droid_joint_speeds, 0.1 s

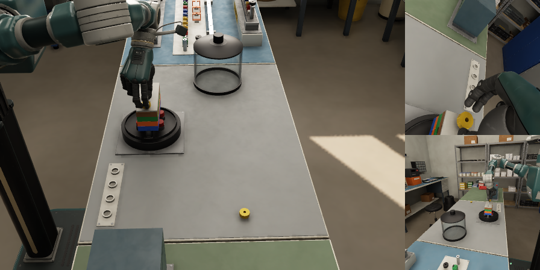R joints 113 23 -117 116 -73 102 8, 397 -94 169, 1 0 -100, -22 -97 0, 31, tips 15 24 125, 24 69 125, 7 70 126, -10 40 66, -21 39 59. Torso joints 737. Base. Camera 536 -1034 832, 1 76 -65, 100 -2 0

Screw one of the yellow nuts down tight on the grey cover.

[0.07, 0.18, -0.03, 0.74, -1.15, -0.20, -1.33, 0.76, 0.000, 0.030, 0.000, 0.000, -0.028, 0.000, 0.000, -0.030, 0.000, 0.000, 0.000, 0.000, 0.000, 0.000, 0.000, -0.001, 0.000, 0.000, 0.00]
